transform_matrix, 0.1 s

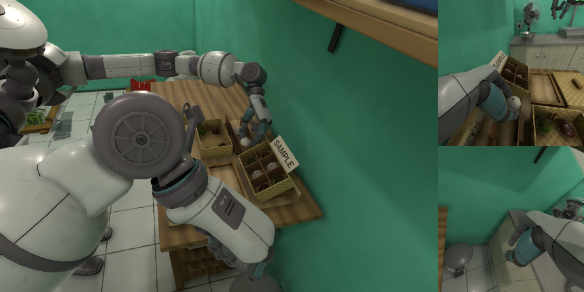R 755 -525 274, 0 0 -100, 86 -50 0, 4, tips 21 40 153, 24 76 154, 9 54 93. L 881 -15 83, -35 -33 -88, -58 81 -7, 17, tips 21 -31 153, 23 -83 155, 9 -54 84. Base. Camera 707 -678 649, 7 74 -67, 100 -5 6
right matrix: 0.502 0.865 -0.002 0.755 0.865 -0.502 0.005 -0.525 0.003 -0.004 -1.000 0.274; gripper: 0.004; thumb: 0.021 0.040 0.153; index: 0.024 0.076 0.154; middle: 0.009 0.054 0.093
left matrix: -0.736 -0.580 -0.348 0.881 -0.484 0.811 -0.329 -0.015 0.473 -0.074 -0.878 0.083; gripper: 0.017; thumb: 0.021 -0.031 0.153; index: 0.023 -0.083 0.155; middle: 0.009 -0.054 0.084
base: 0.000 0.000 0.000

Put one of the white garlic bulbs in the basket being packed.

right matrix: 0.502 0.865 -0.002 0.756 0.865 -0.502 0.004 -0.525 0.002 -0.004 -1.000 0.274; thumb: 0.022 0.040 0.153
left matrix: -0.828 -0.367 -0.425 0.837 -0.294 0.928 -0.229 -0.001 0.478 -0.065 -0.876 0.105; gripper: 0.003; thumb: 0.022 -0.035 0.152; index: 0.023 -0.079 0.154; middle: 0.009 -0.054 0.083
